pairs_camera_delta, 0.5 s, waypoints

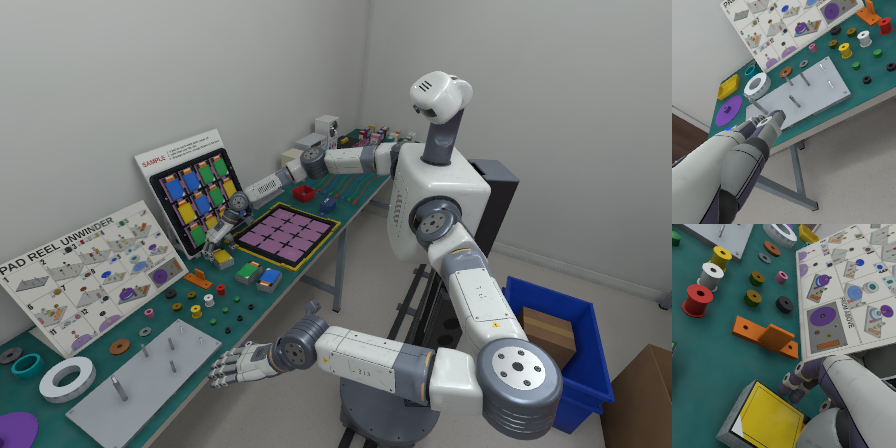R -444 117 1251, -8 83 56, -72 34 -60, 69, tips 15 5 124, 24 88 126, 6 89 125, -10 40 66, -21 39 60. L -162 340 703, -7 83 55, 97 19 -16, 29, tips 56 -104 74, 27 -144 97, 4 -153 102, -18 -145 97, -40 -124 84. Base. Camera 854, 6 -83 -55

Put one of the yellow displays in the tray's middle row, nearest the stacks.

R: position x=+0 y=+0 z=+0 grip=-14 thumb thumb_x=+0 thumb_y=+9 thumb_z=+0 index index_x=+0 index_y=-7 index_z=+0 middle middle_x=+0 middle_y=-8 middle_z=+0 ring ring_x=+0 ring_y=+0 ring_z=+0 little little_x=+0 little_y=+0 little_z=+0 | L: position x=+0 y=+0 z=+0 grip=-1 thumb thumb_x=+0 thumb_y=+1 thumb_z=+0 index index_x=+0 index_y=+0 index_z=+0 ring ring_x=+0 ring_y=+1 ring_z=+1 little little_x=+0 little_y=+0 little_z=+0 | base forward=+0 left=+0 turn_left=+0.0
